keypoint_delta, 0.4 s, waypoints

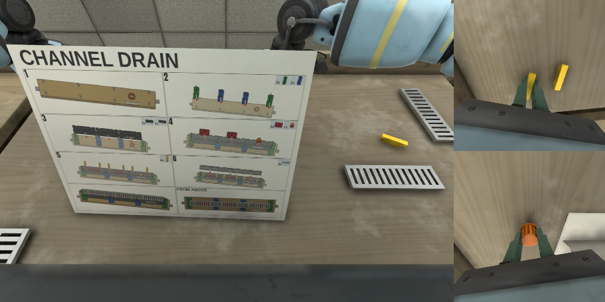R 92 370 387, -20 98 -4, 22 0 -98, 29. L -438 383 447, -1 100 0, -36 0 -93, 11. Base. Head 0 56. Camera 413, 0 83 56, 100 0 0

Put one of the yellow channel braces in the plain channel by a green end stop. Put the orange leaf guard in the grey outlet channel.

R555479484495500476515500495 L507427456502501503499501495 B500500500 E499500
